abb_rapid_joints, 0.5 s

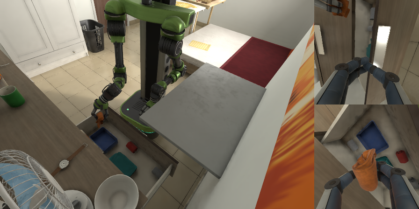R joints -36 14 107 -49 -90 -115, 558 -13 628, 30 -2 -95, -74 63 -25, 17, tips 0 -18 145, 12 16 147, -12 15 147. L joints -3 -43 141 2 -76 -6, 361 195 584, 88 -12 -47, -46 7 -89, 0, tips 0 0 143, 12 -3 145, -12 -3 145. Torso joints 297. Base. Camera 939 610 1487, -61 -31 -73, -52 85 7
T_ROB_R: MoveAbsJ [-35.7,13.7,106.6,-49.1,-90.3,-115.4], vmax, fine, tool0;
T_ROB_R: g_MoveTo 16.7;
T_ROB_R: Set_thumb [0.0,-18.2,145.3];
T_ROB_R: Set_index [11.5,15.8,147.1];
T_ROB_R: Set_middle [-11.5,15.4,147.0];
T_ROB_L: MoveAbsJ [-2.6,-42.9,141.3,1.5,-76.2,-5.7], vmax, fine, tool0;
T_ROB_L: g_MoveTo 0.0;
T_ROB_L: Set_thumb [0.0,0.3,143.0];
T_ROB_L: Set_index [11.5,-2.8,145.3];
T_ROB_L: Set_middle [-11.5,-3.4,145.0];
Set_torso [296.9];
Set_base [0.0,0.0,0.0];

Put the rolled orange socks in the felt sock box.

T_ROB_R: MoveAbsJ [-35.7,13.6,106.4,-49.1,-90.1,-115.1], vmax, fine, tool0;
T_ROB_R: g_MoveTo 15.2;
T_ROB_R: Set_thumb [0.0,-17.3,145.0];
T_ROB_R: Set_index [11.5,14.8,146.9];
T_ROB_R: Set_middle [-11.5,14.7,146.8];
T_ROB_L: MoveAbsJ [-2.8,-42.8,141.1,1.4,-76.0,-5.5], vmax, fine, tool0;
T_ROB_L: g_MoveTo 0.1;
T_ROB_L: Set_thumb [0.0,-15.4,133.8];
T_ROB_L: Set_index [11.5,11.8,137.6];
T_ROB_L: Set_middle [-11.5,9.1,138.9];
Set_torso [245.0];
Set_base [0.0,-0.1,0.0];
